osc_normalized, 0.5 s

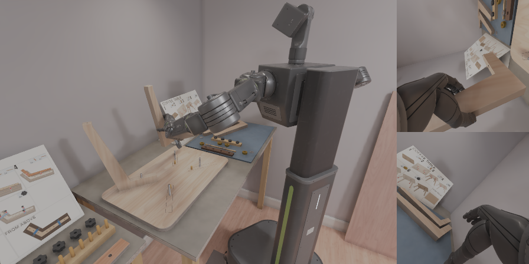R 419 -280 191, 50 15 -85, 82 25 52, 81, tips 13 -10 103, 18 89 104, 3 90 105, -11 90 102, -24 88 86. L 363 487 235, 82 42 -37, -55 77 -33, 43, tips 13 -12 104, 18 -67 105, 4 -67 105, -10 -67 102, -23 -74 92. Base. Camera -559 770 605, 82 -43 -39, -47 -88 -1

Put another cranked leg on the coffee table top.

[-0.004, 0.002, -0.007, -0.001, 0.004, 0.001, -1.00, 0.000, 0.000, 0.000, 0.000, 0.000, 0.000, 0.000, 0.000, 0.000, 0.000, 0.000, 0.000, 0.000, 0.000, 0.000, 0.003, 0.004, -0.002, 0.001, 0.000, -0.001, 0.31, 0.000, 0.000, 0.000, 0.000, 0.000, 0.000, 0.000, 0.000, 0.000, 0.000, 0.000, 0.000, 0.000, 0.000, 0.000, -0.112, -0.052, 0.469]
